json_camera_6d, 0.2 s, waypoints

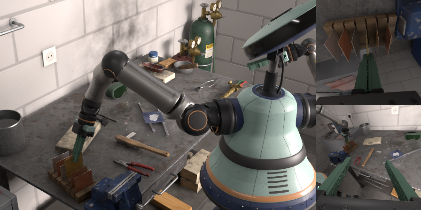R 366 -153 1698, -94 31 18, 12 -19 97, 80. L -306 196 1593, -31 94 13, 70 32 -64, 0. Camera 1107, 3 -86 -50
{"right": {"position": [0.366, -0.153, 1.698], "rotation": [-0.331, -0.932, -0.144, 0.121, -0.194, 0.974], "gripper": 0.080}, "left": {"position": [-0.306, 0.196, 1.593], "rotation": [0.647, 0.107, 0.755, 0.697, 0.318, -0.642], "gripper": 0.000}}

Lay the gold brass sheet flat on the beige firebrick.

{"right": {"position": [0.367, -0.153, 1.698], "rotation": [-0.331, -0.932, -0.145, 0.121, -0.194, 0.974], "gripper": 0.080}, "left": {"position": [-0.307, 0.156, 1.572], "rotation": [0.643, 0.114, 0.757, 0.699, 0.318, -0.641], "gripper": 0.000}}
